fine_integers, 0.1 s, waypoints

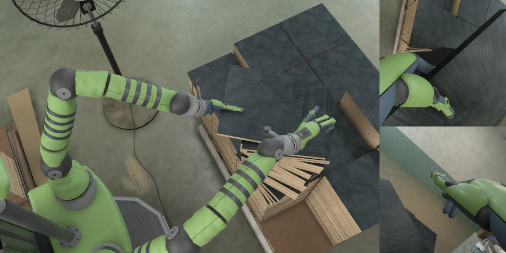R 933 -163 1205, 48 -9 -87, 88 13 46, 0, tips 73 112 91, 22 80 122, 5 84 130. L 768 73 1154, 83 -53 -17, -7 -40 91, 14, tips 16 -34 147, 22 -65 145, 6 -59 144. Camera 410 -478 2505, 11 39 -91, 90 -44 -8
93286,-16333,120523,17914,20005,3612,0,7330,11238,9126,2223,7965,12197,492,8357,12976,76835,7293,115371,17676,5689,9997,1356,1621,-3383,14722,2227,-6536,14460,636,-5941,14432

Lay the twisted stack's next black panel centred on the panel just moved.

93272,-16367,120520,17916,20000,3615,0,7331,11236,9092,2226,7959,12204,522,8359,12983,76879,7299,118377,16465,5163,10677,0,1629,-5587,14348,2013,-4265,13554,611,-4696,13881
